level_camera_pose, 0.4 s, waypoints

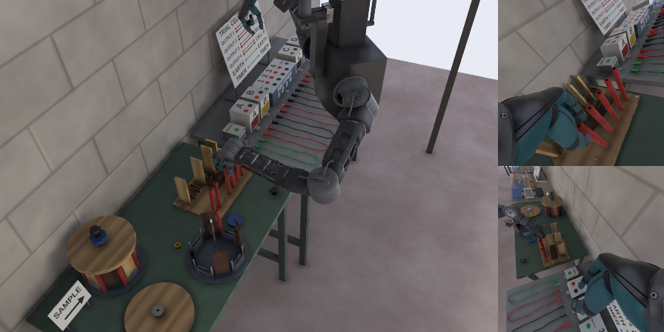R -25 937 1735, 44 88 -17, -88 38 -29, 13, tips 15 27 125, 15 66 126, 6 43 74, -10 40 66. L -168 1284 1255, 0 100 0, 54 0 -84, 26, tips 15 -27 124, 23 -67 125, 6 -67 126, -10 -40 66. Base. Camera 1434, -4 71 70, 100 6 0
R494734684544588483412538471013t500500500i500500500m500500500r500500500 L458821564500600500554500416026t500500500i500500500m500500500r500500500 B500500500

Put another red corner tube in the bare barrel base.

Rm500500499 L458821564500600500554500416009t501488498i499506499m499506498
